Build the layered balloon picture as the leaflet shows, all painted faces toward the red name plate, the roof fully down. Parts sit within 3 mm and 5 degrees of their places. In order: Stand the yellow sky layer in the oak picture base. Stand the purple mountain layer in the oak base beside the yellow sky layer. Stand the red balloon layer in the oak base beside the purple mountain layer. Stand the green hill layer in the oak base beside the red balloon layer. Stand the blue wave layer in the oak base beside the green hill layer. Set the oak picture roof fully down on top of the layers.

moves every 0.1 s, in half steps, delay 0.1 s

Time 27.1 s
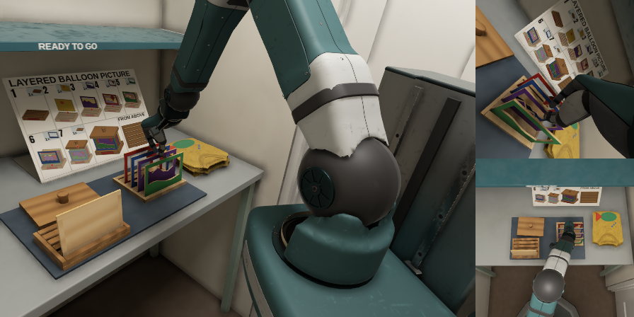C526 R458601450512597521422496562003t515533625i516560626m506543574e506479379

R500516500
R500510500
hold
hold
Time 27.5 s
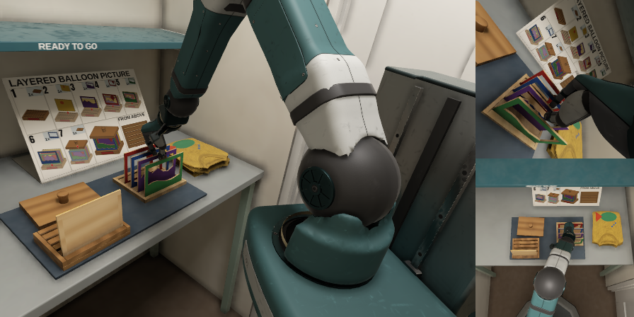C526 R458603450512597521422496562003t515533625i516560626m506543574e505481381

Rt500505500i501493500
hold
Rt500505500i501492499
Rt500505500i501494499
Rt500502499i500496499
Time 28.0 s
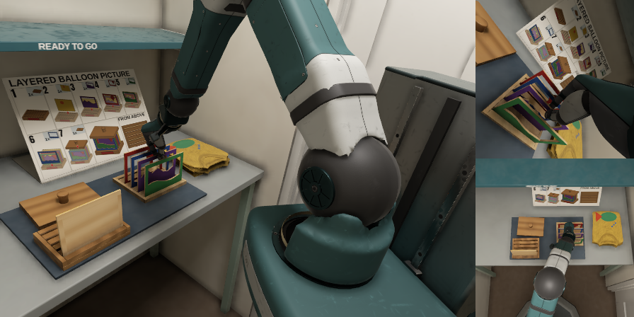C526 R458603450512597521422496562000t515537625i516554626m506543574e505481381

Rt501506498i501493498m500500498
R499498498t501507497i501491497m500500497
R493492490t501510497m500500497
R487484482497500502500t501509497m500500497
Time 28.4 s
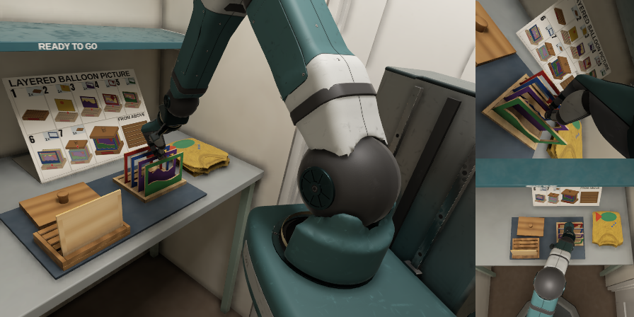C526 R458603450512597521422496562000t515537625i517551626m506543573e505481381

R482480476497500502500i501495498m500500497
R480480473495500504500m500500497
R480482473495500504500
R481484472495500504500m500500497
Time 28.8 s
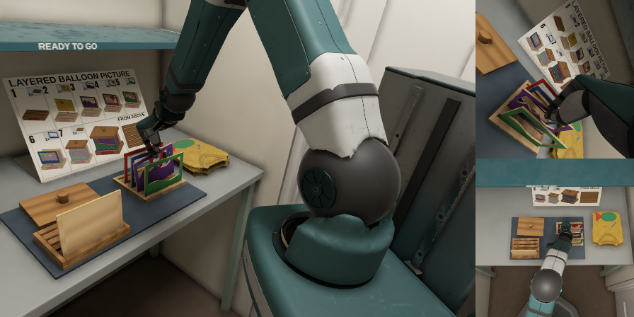C526 R454600446510598519422496562000t515536625i517550625m506544569e505479378

R478484471495500504500
R480484473495500504500
R487478482t501510497m500501498
R493470490
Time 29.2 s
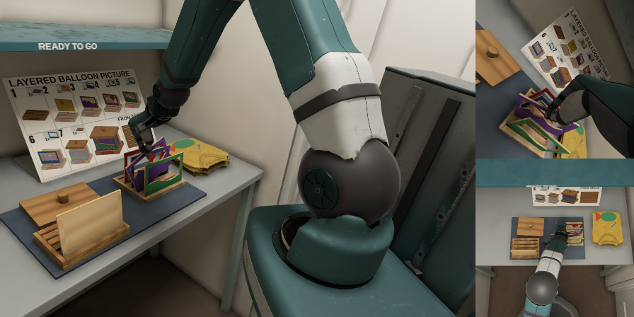C526 R451597441509598517422496562000t515536625i517550625m506544566e505476374

R496468495
R499472498
R500484500
hold
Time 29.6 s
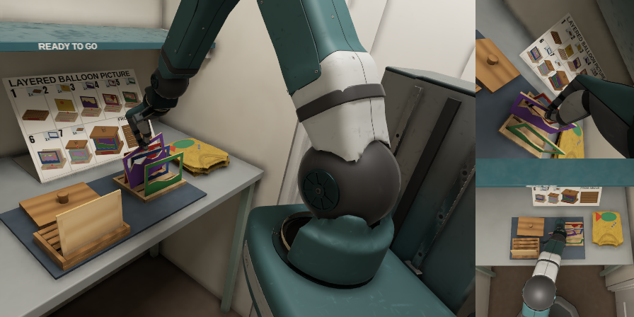C526 R450591439508598516422496562000t515536625i517550625m506545565e507473371

hold
R491482492499496498500
R483462480496492495500
R472438466494486489500
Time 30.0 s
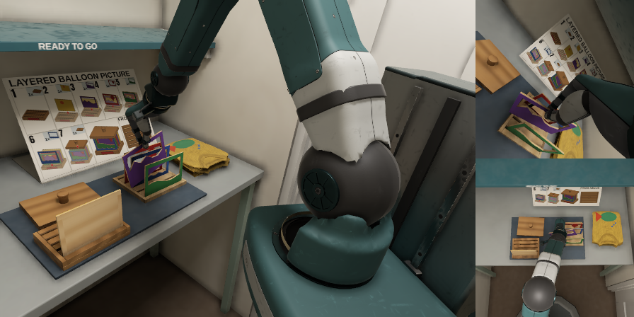C526 R449589439508598516422497562000t515536625i517550625m506545565e507472370

R462428456492478483500t502511497i500497499
R457434452494470479500
R460448453496462475500
R465466456497458472500
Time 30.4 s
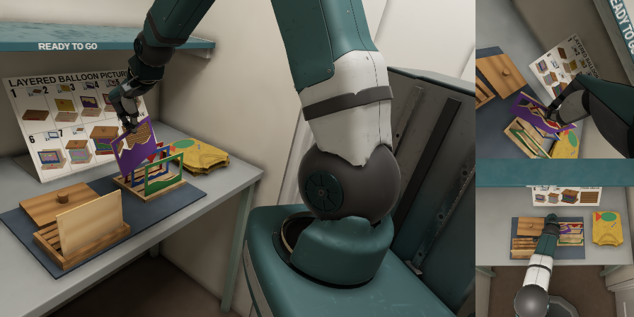C526 R443576431516598514413507550000t515537625i517551625m506545565e509468362

R468478461498454471500
R474490462498454471500
R478498464498452471500
R484502465497452472500
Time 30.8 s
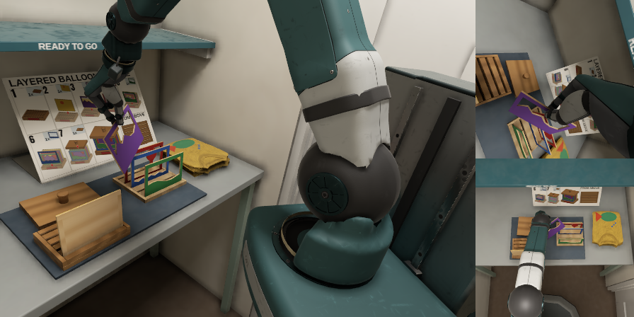C526 R438571424528594519406523525000t515537625i517551625m506545565e506468360

R486506465498452474500
R489508466496452475500
R490510467496452475500
R493512468494452475500
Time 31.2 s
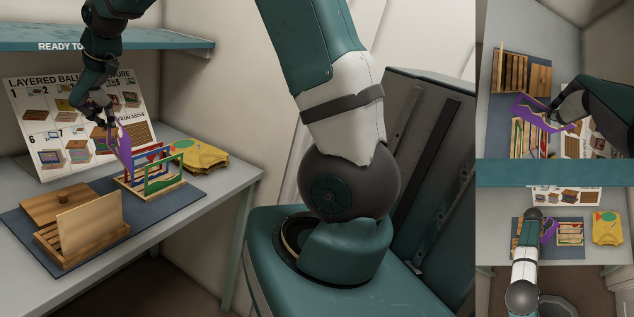C526 R435571417538588530409542492000t515537625i517551625m506545565e502470360

R496514468492452476500
R497514470492452476500
R497514470492452479500
R497514470490450480500
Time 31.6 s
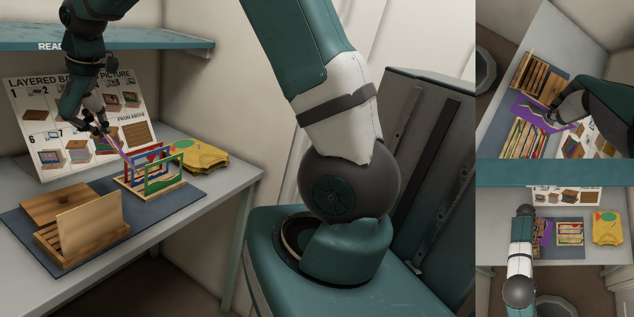C526 R434574410540582541429556457000t515537625i517551625m506545565e497473360

R500516470489450478500
R500516470487450480500
R501516472486452481500
R501516472484452482500
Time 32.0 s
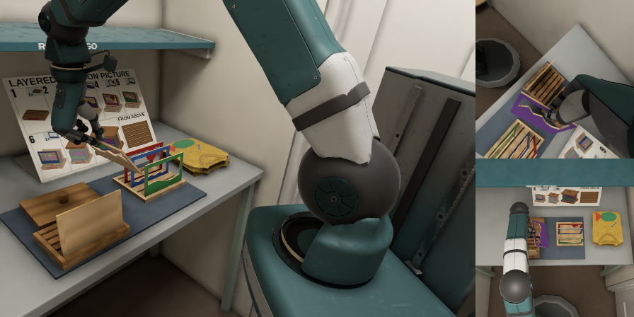C526 R434577404535580549458560432000t515537625i517551626m506545565e492477360

R501518472484452482500
R501518472481452482500
R501518472480452483500
R502518473478452484500
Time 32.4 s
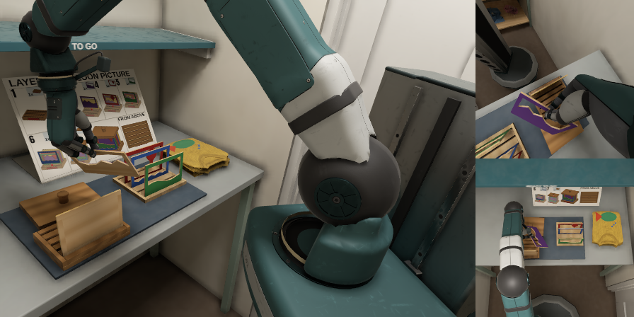C526 R434580399529581551487556418000t515537625i517551626m506545565e486481359

R502518473478452484500
R502518473476454485500
R502520473474454485500
R502520473474456485500
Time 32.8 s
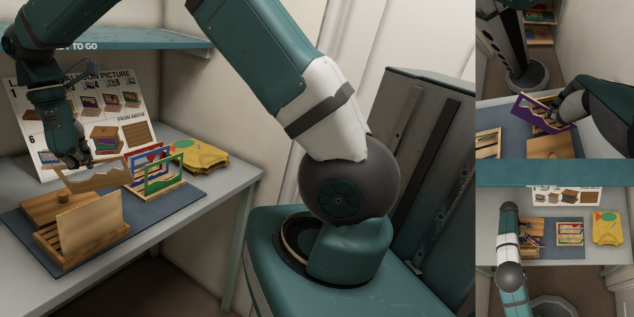C526 R434584394522586547523542412000t515537625i517551626m506545565e481486359

R501520474472456486500
R501520474469458486500
R501522474469460486500
R499520478472464489500
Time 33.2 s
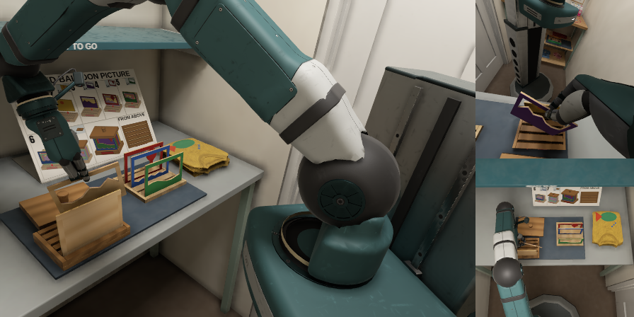C526 R434589387517593533557518420000t515537625i517551626m506545565e476492359

R498516481474470492500
R502512486480478493500
R500508490486486495500
R501506494493494498500
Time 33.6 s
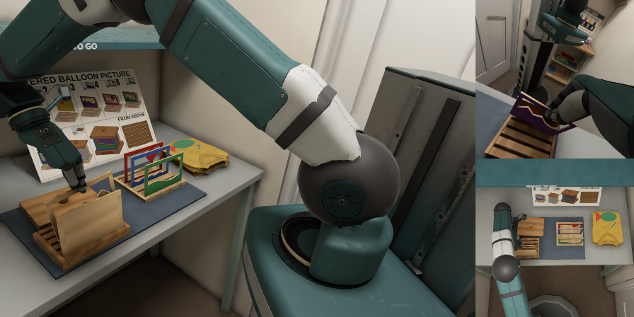C526 R434592383518596520574500433000t515537625i517552626m506545565e472498359

hold
R500500500500500500500
hold
hold
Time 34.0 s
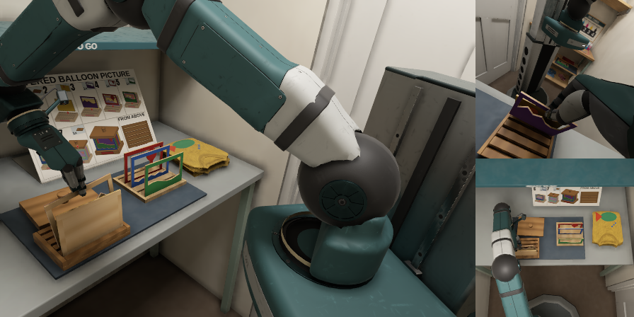C526 R434593382519597517576497435000t515537625i517552626m506545565e471499359

R498500501503502500500
R498502504503504500500
R498506504
R498510501
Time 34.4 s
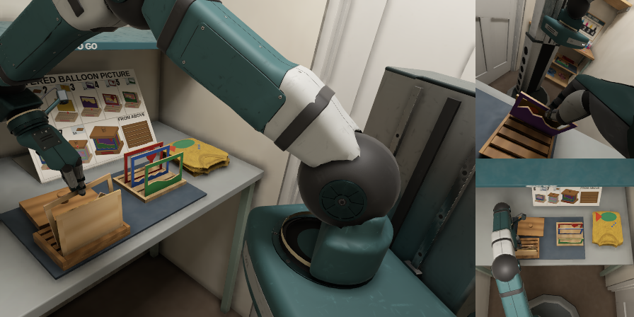C526 R434593382519596518575498434000t515537625i517552626m506545565e471499359

R500510500
R502512499
R502512499
R500510500
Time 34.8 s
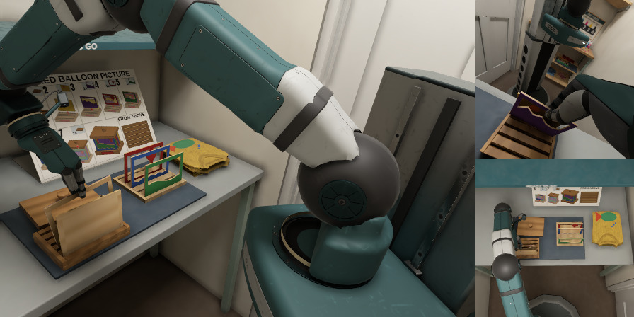C526 R434595382519596518575498434000t515537625i517552626m506545565e470500360

hold
R500502500
hold
hold
R495502494502500499500
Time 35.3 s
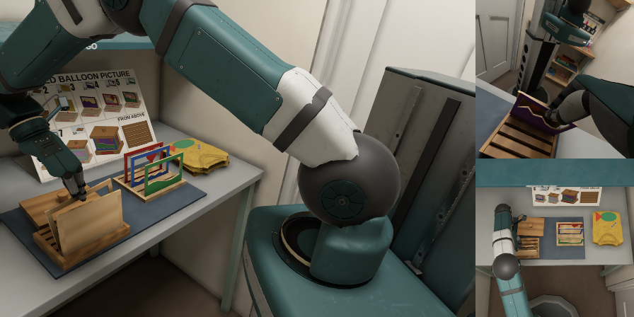C526 R434597382519596518575498434000t515537625i517552626m506545565e470501360

R494504489
R496506491
R499508498
R505508506
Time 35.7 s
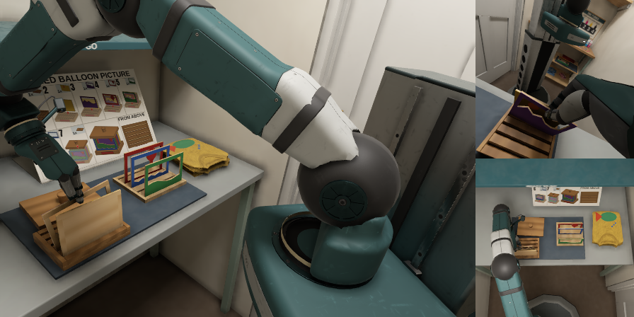C526 R433597381520596519575498434000t515537625i517552626m506545565e469502359

R508510511498500501500
R510508513498500504500
R510508513
R508508511497500502500
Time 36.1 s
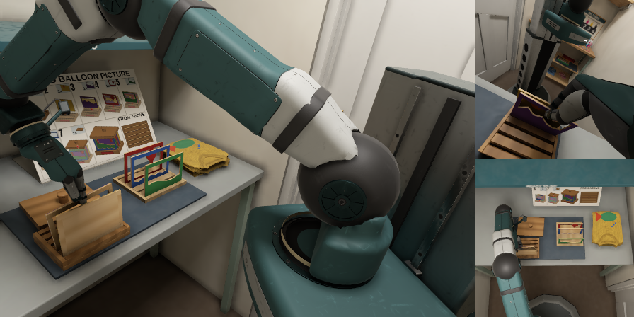C526 R434599383518597518575498434000t515537625i517552626m506545565e470502360

R506508511
R505504506
hold
hold
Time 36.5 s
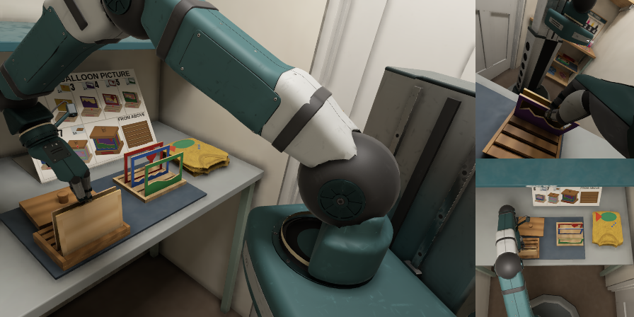C526 R435601385517597517575498434000t515537625i517552626m506545565e470502362

hold
hold
R496500501496500491500t502507498i501496499
R492500503491500482500t500502500i500499500
R489500506488500474500t500499500i500501500
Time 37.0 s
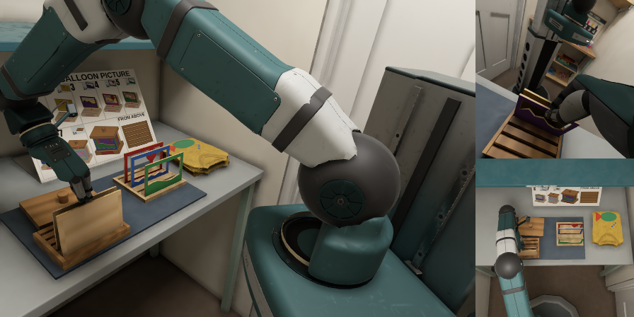C526 R435600385519597516575496434000t515537625i517552626m506545565e470504362

R492498506487500472500t500497500i499503500
R497486502491500482500t500495499i499505500
R499474498t501501499i500501500
R500464500503502500500t501496499i499510500m500500501
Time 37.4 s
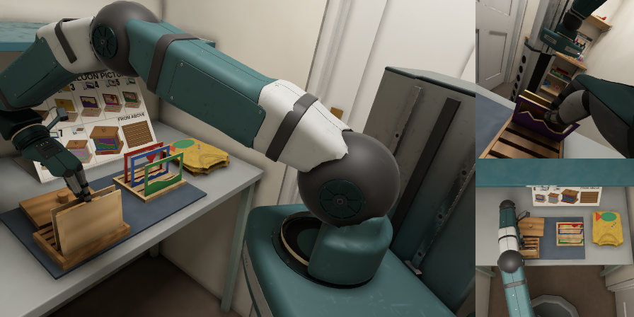C526 R434600386535593508573479435000t515534625i517552626m506545565e465516364

R502466506508506501500t500498500m500499505
R504472519519516506500t500499500i499508500m500500506
R506478531532528509500m500500503
R508484541540538510500t500502500m500500502
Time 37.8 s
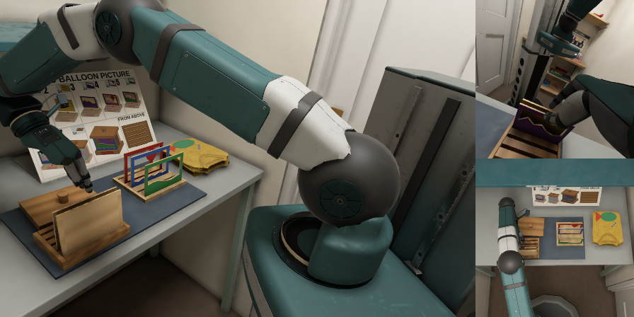C526 R435593386535593511571482432005t515532624i516559626m506544568e467511364

R508490544544544512500m500500502
R508494547544548515500
R508496547541550514500m500500502
R507496550539550516500m500500502
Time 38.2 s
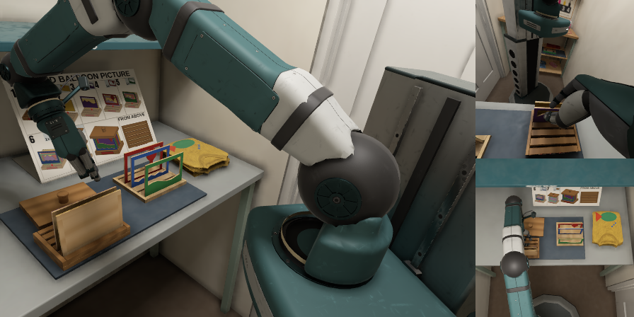C526 R436591397533590530545513412004t515533624i516560626m506544571e473502367

R506498551538552514500
R507498550536554515500m500500502
R507498550535554516500
R507496550533554518500
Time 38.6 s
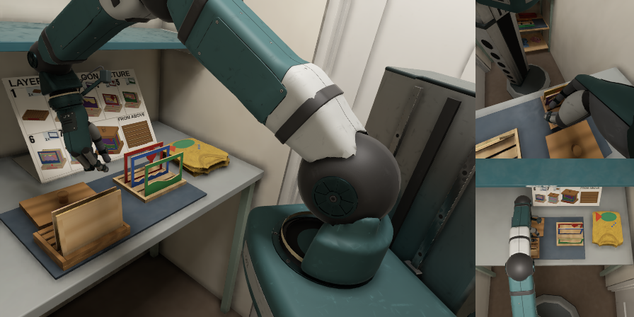C526 R437590406537584540513537408004t515533624i516560626m506544573e479496370

R506498551530556517500
R506500551529556518500
R506500551527558520500
R507500550526558521500
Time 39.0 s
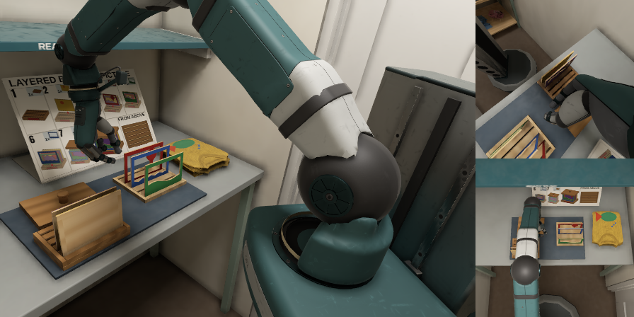C526 R439590418544579542468557425004t515533624i516560626m506544574e485491372

R508500551524556522500
R507502552522556523500
R507502552522558526500
R508502554520558527500
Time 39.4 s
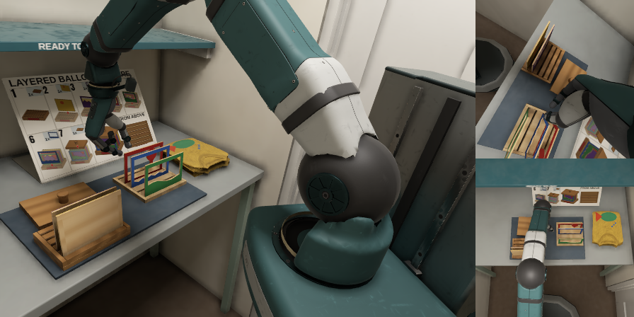C526 R440590427548580537437560451004t515533624i516560626m506544574e490487374

R510502553519558528500
R510504553517556530500
R510508553516556531500
R508508554514556532500
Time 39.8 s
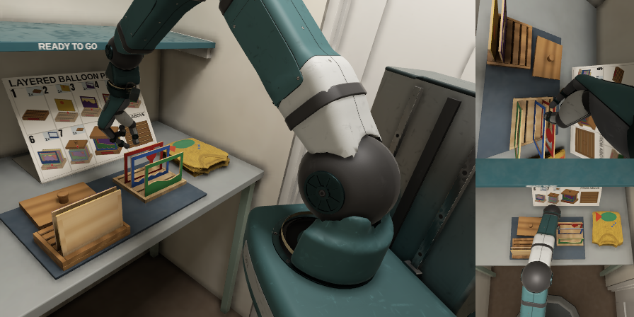C526 R442591439544586527412547495004t515533624i516560626m506544574e495484376

R511510554514554535500
R511512554513552538500
R512512553512552539500
R510512547509546536500
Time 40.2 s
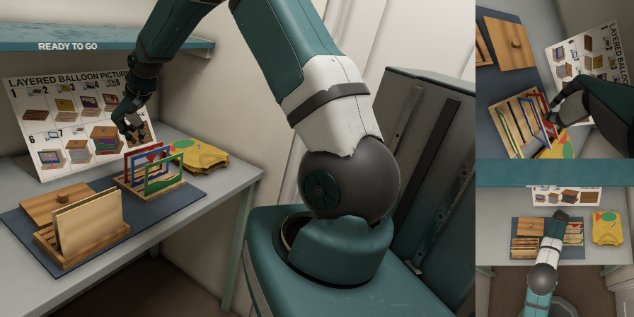C526 R443593450531593519409524534004t515533624i516560626m506544574e499483379

R510512543508538531500
R508510531506528525500
R506508521505518516500
R504504509502508509500
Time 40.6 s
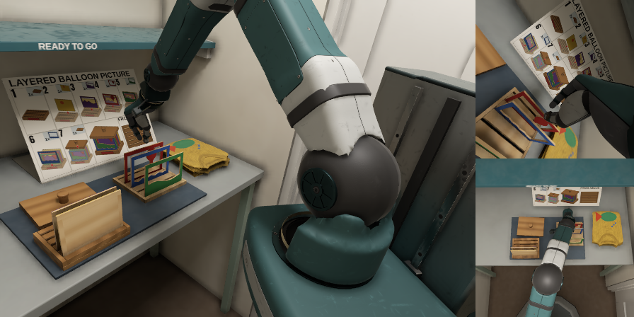C526 R445595458516597517418504558004t515533624i516560626m506544574e502484382

R502502503
hold
hold
R502512499503500500500
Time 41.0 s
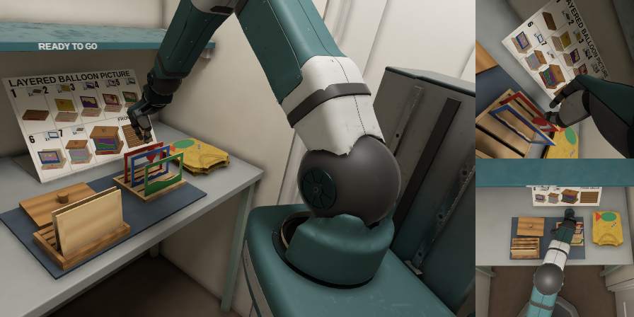C526 R445596460512598518422498562004t515533624i516560626m506544574e502485382

R503524498504500502500
R503530498
R502526499
R502522499
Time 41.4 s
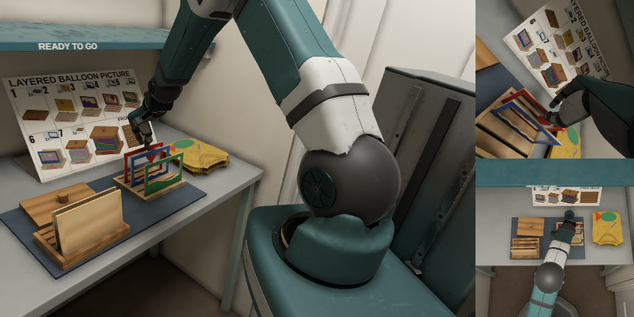C526 R445600459511597519422496562004t515533624i516560626m506544574e501486384

R500518500
hold
hold
hold
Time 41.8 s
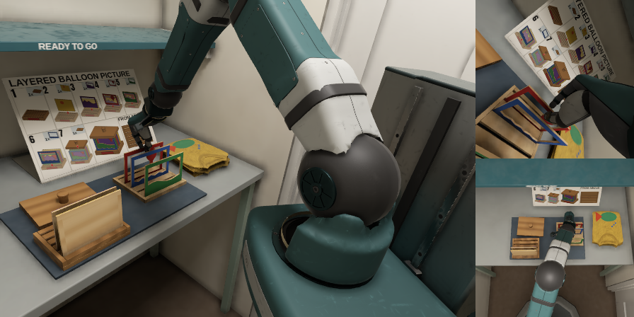C526 R445603459511597519422496562004t515533624i516560626m506544574e500488385

Rt500504500i501494500
hold
Rt500504500i501493499
Rt500504500i501494499
Rt500504500
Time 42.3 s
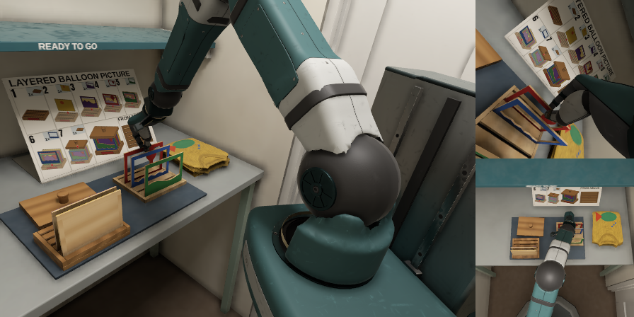C526 R445603459511597519422496562000t515537624i516555626m506544574e500488385

Rt500502499i500497499
Rt501506497i501493497m500500497
hold
R496496495t500507498i501493498m500500497
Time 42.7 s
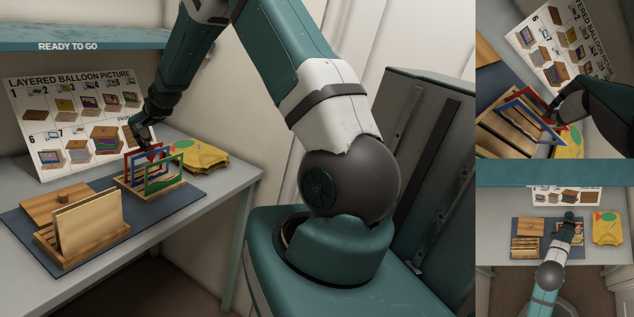C526 R445603459511597519422496562000t515538624i517553625m506544573e500488385

R492488486498500501500m500500497
R487482480497500502500m500500497
R482480476497500502500t501507498m500500497
R481482474497500502500
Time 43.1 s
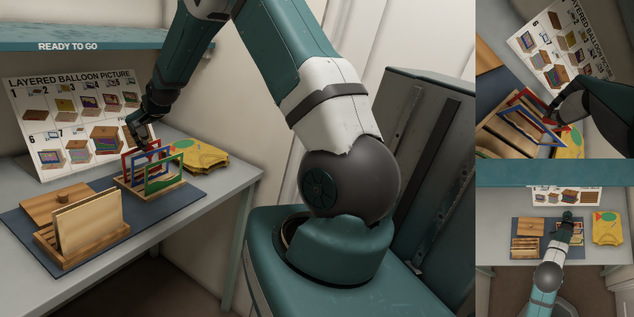C526 R444601456510598518422496562000t515538624i516553626m506544569e500487383

R480484473495500504500m500500497
R480484473
R480486473495500504500
R484482479m500500498
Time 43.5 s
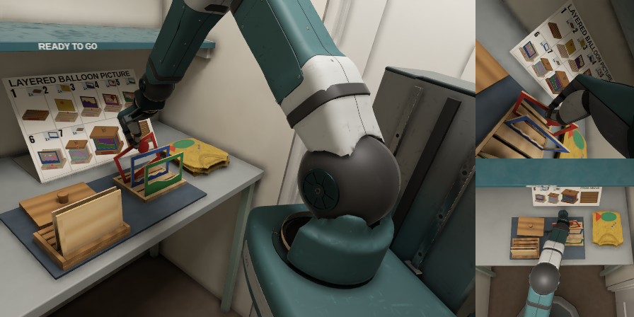C526 R440598452508598516422496562000t515538624i516553626m506544566e500484380

R492474489
R496468495
R498470497
R499478498
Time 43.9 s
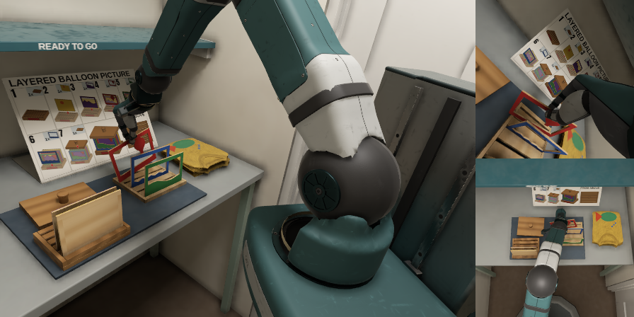C526 R438592449507599515422496562000t515538624i516553626m507544565e500481377

hold
hold
hold
R487498492501492494500
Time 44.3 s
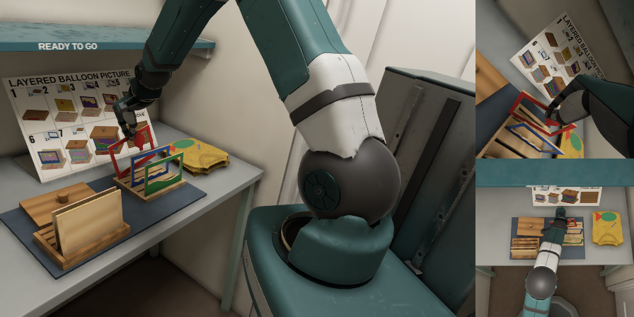C526 R438591449507599515422496562000t515538624i516553626m507544565e501480376

R474496482503480488500
R459494468506468481500
R452492459505460476500
R449490456505454474500
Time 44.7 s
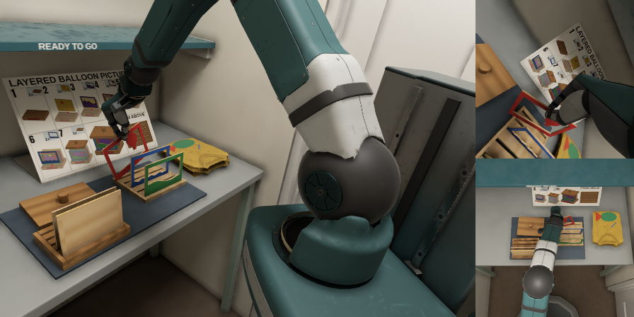C526 R432590444514597519413503549000t515538624i516553626m507544565e499480375

R454492455504452472500
R461494454504452472500
R465494454502452473500
R472494453501452472500
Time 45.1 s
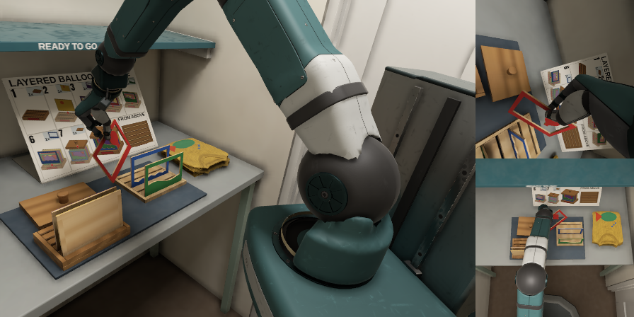C526 R424588436525592529404520518000t515538624i516553626m507544565e494482372

R479494456500452470500
R485494456498452471500
R488496457497454472500
R493496458497452472500
